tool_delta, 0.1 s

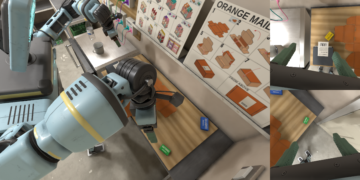R 54 417 145, 26 94 -21, -6 -20 -98, 89. L -128 526 764, 22 93 31, 37 21 -90, 93. Base. Camera 1713, -1 83 56, 100 1 0

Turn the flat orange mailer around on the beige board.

R479505459498516529492 L492541493505520502494
